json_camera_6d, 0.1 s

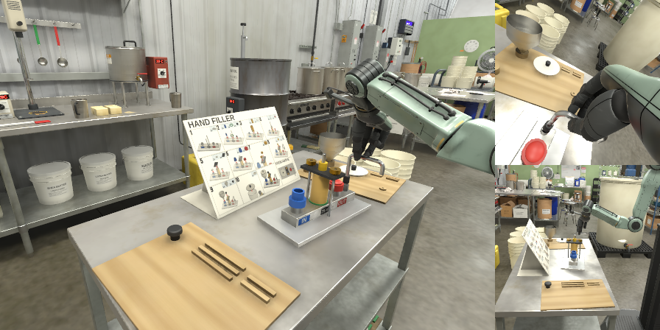R 340 -33 842, -9 89 45, 79 -22 58, 6, tips 18 44 148, 30 68 149, 8 69 149, -13 52 68. Base. Camera 437, 3 -93 -36
{"arm": {"position": [0.340, -0.033, 0.842], "rotation": [-0.610, -0.406, 0.681, 0.788, -0.217, 0.577], "gripper": 0.006, "thumb": [0.018, 0.044, 0.148], "index": [0.030, 0.068, 0.149], "middle": [0.008, 0.069, 0.149], "ring": [-0.013, 0.052, 0.068]}, "base": [0.000, 0.000, 0.000]}

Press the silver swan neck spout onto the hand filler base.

{"arm": {"position": [0.339, -0.030, 0.843], "rotation": [-0.612, -0.399, 0.682, 0.786, -0.214, 0.580], "gripper": 0.000, "thumb": [0.020, 0.054, 0.145], "index": [0.030, 0.064, 0.148], "middle": [0.008, 0.064, 0.148], "ring": [-0.013, 0.052, 0.068]}, "base": [0.000, 0.000, 0.000]}
